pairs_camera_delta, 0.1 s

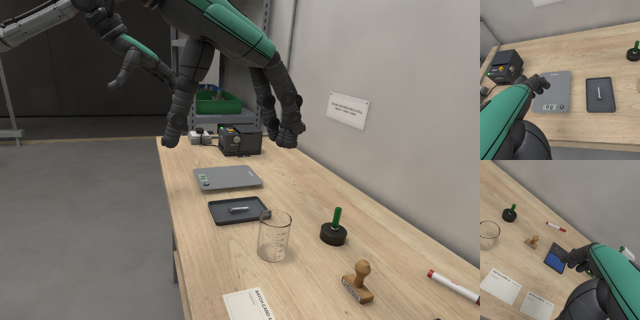R -13 -27 295, -6 93 37, 94 -6 32, 96, tips 15 -12 123, 21 106 124, 4 106 125, -13 107 122, -28 104 102. L -219 -157 664, 8 99 8, -71 11 -70, 96, tips 15 36 106, 21 -130 107, 4 -131 108, -13 -131 105, -31 -125 83. Camera 432, 6 -93 -37

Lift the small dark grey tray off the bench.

R: position x=+0 y=+0 z=+0 rotation rx=+0.0 ry=+0.0 rz=+0.1 | L: position x=+44 y=+44 z=+49 rotation rx=-5.9 ry=-13.8 rz=-3.5 thumb thumb_x=+0 thumb_y=+0 thumb_z=+0 index index_x=+0 index_y=+0 index_z=+1 little little_x=+0 little_y=+0 little_z=+0
